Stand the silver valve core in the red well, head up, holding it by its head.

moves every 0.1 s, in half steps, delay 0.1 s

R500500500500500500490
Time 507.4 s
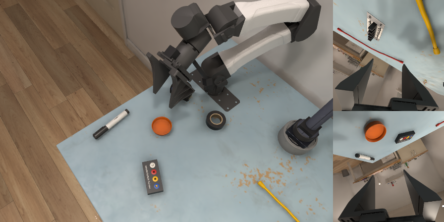C560 R501645342437552442556478420075 L593651218434565463571537440075

R502502488504498501500
R503502466508496499480
R507508440514494498500
R508516416518492499483
R511530407522492501500
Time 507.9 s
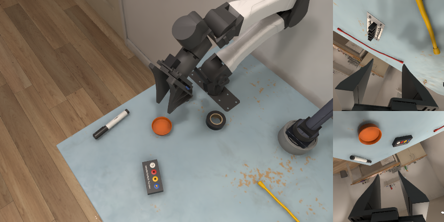C560 R501647334440556443559483421037 L593651218434565463571537440075

R514546405524492499500
R512558415524490499500
R508562428522490499500
R503558448518492501500
R501550464512496500500
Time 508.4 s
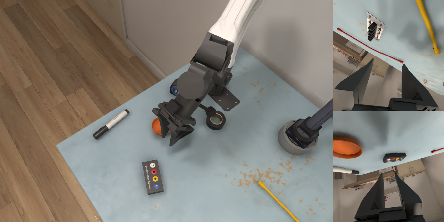C560 R504658315445566450565497424031 L593651218434565463571537440075

R501534478506498501500
hold
hold
hold
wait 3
R487502492502500500495
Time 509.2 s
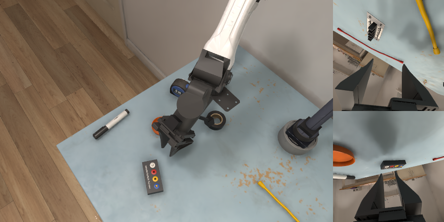C560 R504664312445568452566500425031 L593651218434565463571537440075

R474502482504500503489
R462504472504498503500
R456508467505498505500
R458516468505498505500
R467526473
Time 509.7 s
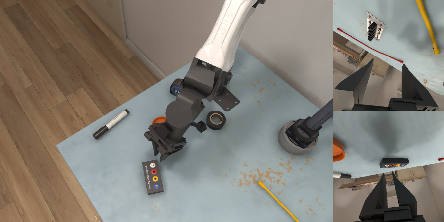C560 R498665307444569453567503426020 L593651218434565463571537440075

R480528485504500503500
R489526492
R494516497
hold
hold
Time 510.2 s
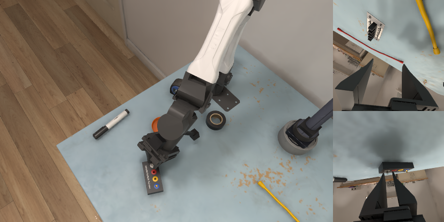C560 R494670304443569455567506426020 L593651218434565463571537440075

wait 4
R498500500
R496500501
hold
hold
hold
R500500500498500500486
hold
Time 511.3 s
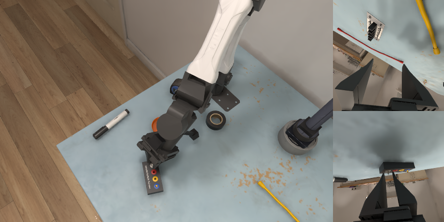C560 R493670304443569455567506426020 L593651218434565463571537440075

hold
hold
R498498498500500500497
hold
hold
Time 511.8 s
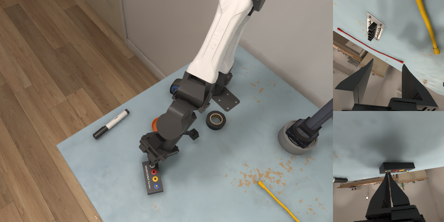C560 R493670304443569455567506426004 L593651218434565463571537440075

R500500500500500500508
hold
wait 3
R500494500
R500488498
R500484500
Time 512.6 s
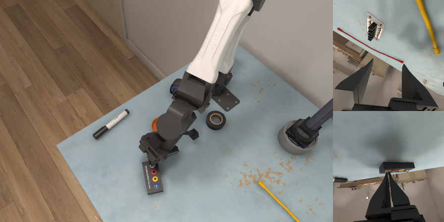C560 R493670304443569455567506426004 L593651218434565463571537440075

R498482500
R501484494
R502488486
R503494480
R503500476500500500500
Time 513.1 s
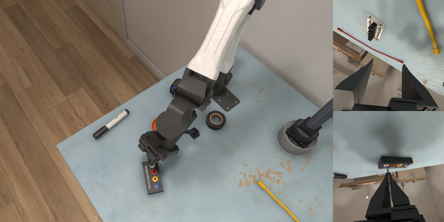C560 R493667303444569455567506426004 L593651218434565463571537440075

R503504478
R502506486
hold
R501502496
hold
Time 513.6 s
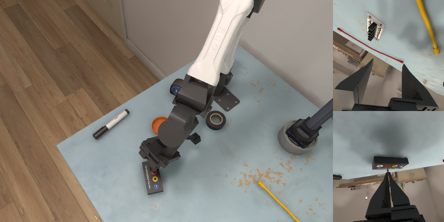C560 R494667299444569455567506426004 L593651218434565463571537440075

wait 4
R500498498
hold
hold
R500502500
R500504500
R500506500
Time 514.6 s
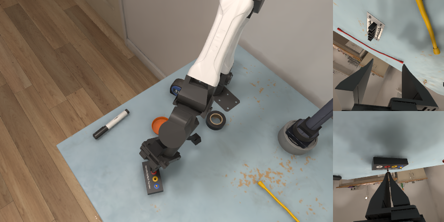C560 R494668299444569455567506426004 L593651218434565463571537440075

R500504498
hold
hold
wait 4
R498504500
R500508500
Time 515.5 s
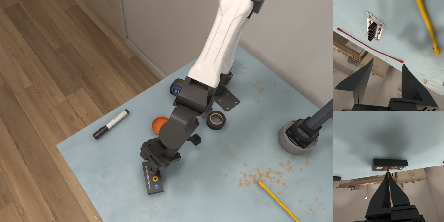C560 R495668299444569455567506426004 L593651218434565463571537440075

R500510500
R500508500
R500506500
hold
hold
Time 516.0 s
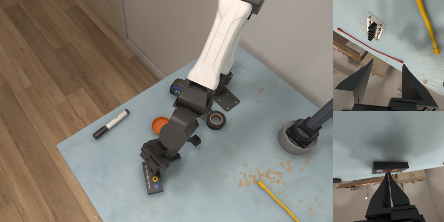C560 R495670299444569455567506426004 L593651218434565463571537440075

hold
R498500500500500500511
hold
R500500498
hold
R500494500500500500504
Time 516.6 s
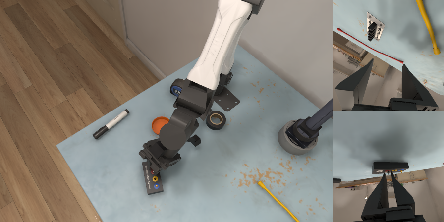C560 R495670299444569455567506426015 L593651218434565463571537440075

R500482500
R504466503500500500508
R511454510
R520450519500500500508
R531456527
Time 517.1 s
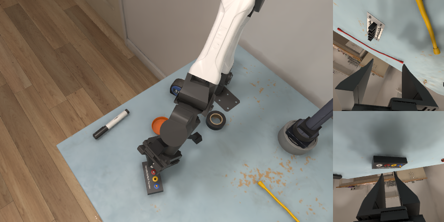C560 R495665300444569455567506426027 L593651218434565463571537440075

R536464531500502500507
R536474533
R530480533500500500503
R525486526
R516492516
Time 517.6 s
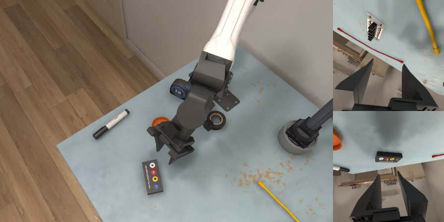C560 R503657306444569455567506426045 L593651218434565463571537440075

R509496509
hold
hold
hold
hold
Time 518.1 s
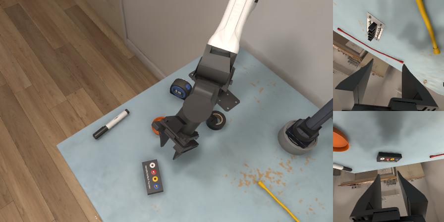C560 R505656308444569454567506426045 L593651218434565463571537440075

hold
hold
hold
hold
hold
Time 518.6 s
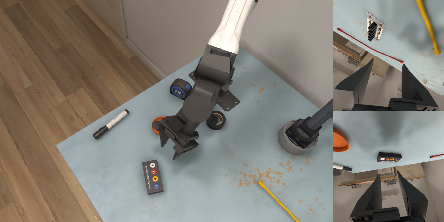C560 R505656308444569454567506426045 L593651218434565463571537440075

done
